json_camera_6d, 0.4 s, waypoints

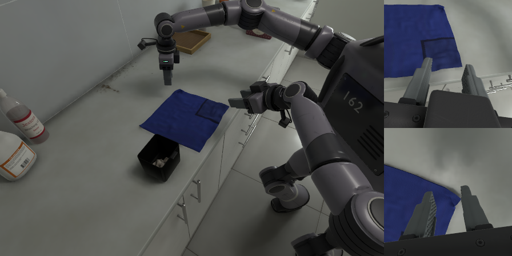R -93 -195 864, -3 65 76, -1 -76 65, 38. L 149 -94 697, -51 -11 85, 76 -53 38, 46. Camera 599, -4 -65 -76
{"right": {"position": [-0.093, -0.195, 0.864], "rotation": [-1.000, -0.008, -0.029, -0.012, -0.763, 0.646], "gripper": 0.038}, "left": {"position": [0.149, -0.094, 0.697], "rotation": [-0.411, -0.842, -0.350, 0.757, -0.529, 0.384], "gripper": 0.046}}

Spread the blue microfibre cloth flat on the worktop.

{"right": {"position": [-0.108, -0.159, 0.809], "rotation": [-0.990, -0.057, -0.132, -0.044, -0.757, 0.652], "gripper": 0.045}, "left": {"position": [0.154, -0.038, 0.601], "rotation": [-0.492, -0.811, -0.316, 0.683, -0.585, 0.438], "gripper": 0.054}}
